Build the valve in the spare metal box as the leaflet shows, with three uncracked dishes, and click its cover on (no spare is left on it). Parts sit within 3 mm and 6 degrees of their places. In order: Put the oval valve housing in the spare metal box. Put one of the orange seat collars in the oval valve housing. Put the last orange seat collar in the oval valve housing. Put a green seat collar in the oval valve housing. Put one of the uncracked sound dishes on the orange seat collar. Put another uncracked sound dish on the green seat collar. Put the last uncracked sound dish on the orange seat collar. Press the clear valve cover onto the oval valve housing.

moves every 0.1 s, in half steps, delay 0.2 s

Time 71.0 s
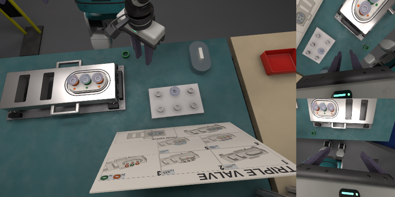C571 R399592366500600500400500502128e331536397 L493626334499600500418500558034e554547377

L584508525501464498500e559546555
L586506526501464498500e555550557
L586508526501464498500
L583508523501464498500e541552559
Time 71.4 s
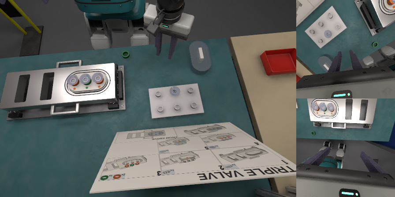C571 R399592366500600500400500502128e331536397 L512628340499600499406500533034e568554390

L585508524501466498500
L589512526501470498500
L588514527501474498500
L570518522501484498500
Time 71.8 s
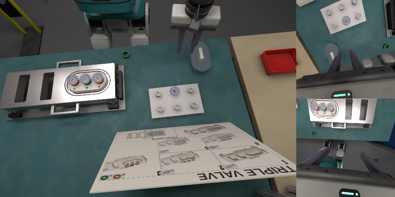C571 R399592366500600500400500502128e331536397 L531629345499600500400499506034e578566404

L548520512501494498500
L524518506
L508514502
hold
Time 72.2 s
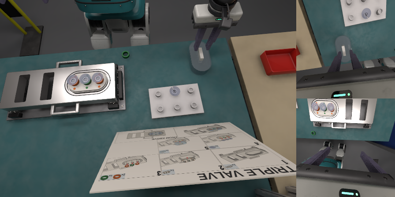C571 R399592366500600500400500502128e331536397 L546633350499600500400499493034e582576416

L500502500
hold
hold
hold
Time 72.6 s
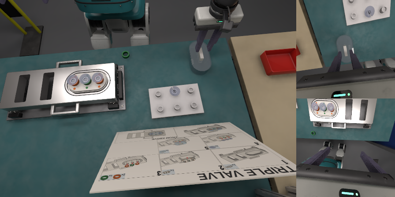C571 R399592366500600500400500502128e331536397 L547635350500600500400500493034e582577416

L501522498
L501542498
L500542500
L500532500
L500518500
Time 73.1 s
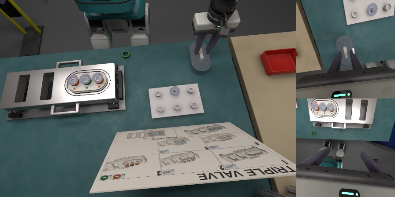C571 R399592366500600500400500502128e331536397 L548641350500600500400500493034e582578416

L500506500
hold
L500500500500500500466
hold
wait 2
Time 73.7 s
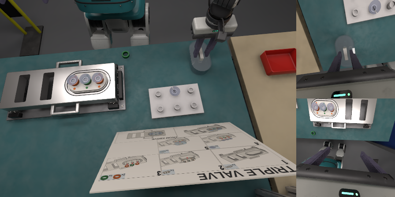C571 R399592366500600500400500502128e331536397 L548644350500600500400500493034e582578417

hold
hold
L500496500
L498476499
